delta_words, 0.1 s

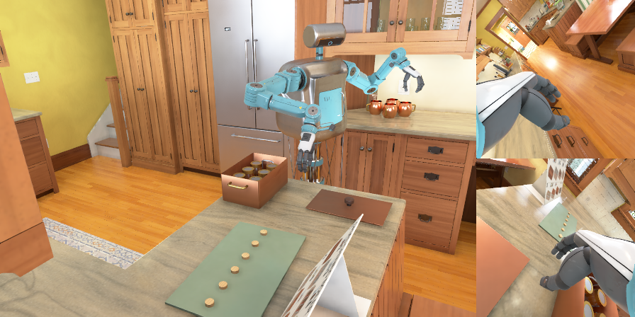R 253 566 1352, 0 100 1, -52 1 -85, 54, tips 15 12 124, 24 82 126, 6 81 126. L 984 413 2053, 0 100 0, -74 0 67, 44, tips 15 -18 124, 24 -76 125, 6 -76 126. Base. Camera 735, -2 36 93, 100 5 0

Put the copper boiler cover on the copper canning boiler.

R right 52 down 18 near 15 ccw 4 open 1t500500500i500500500m500499500 L right 0 tipaway 0 open 1t500500500i500500500 B500500500
